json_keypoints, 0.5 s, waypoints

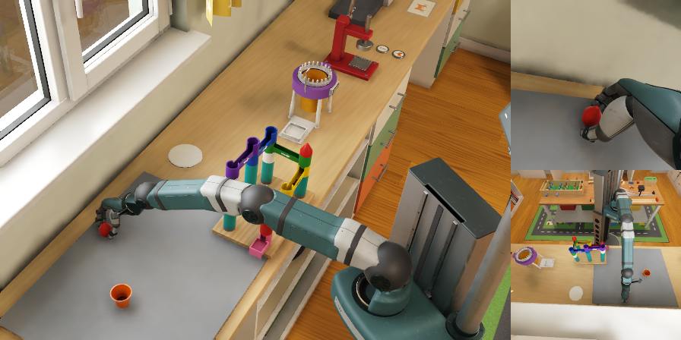R 545 -651 32, 37 5 -93, 14 -99 0, 44, tips 15 17 124, 21 77 126, 5 75 125. Base. Camera 854 676 1573, -37 -61 -70, -88 48 5
{"arm": {"points": [499.9, -657.1, 143.1, 540.4, -618.8, 32.0, 549.1, -682.5, 31.8], "thumb": [15.3, 16.5, 124.4], "index": [21.1, 76.7, 125.7], "middle": [4.6, 75.0, 125.2]}, "base": [0.0, 0.0, 0.000]}

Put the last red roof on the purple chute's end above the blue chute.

{"arm": {"points": [499.8, -657.1, 142.9, 541.4, -627.1, 31.8, 547.9, -674.5, 31.7], "thumb": [15.3, 22.7, 124.4], "index": [21.1, 67.1, 125.7], "middle": [4.6, 67.0, 125.2]}, "base": [-0.1, 0.0, 0.000]}
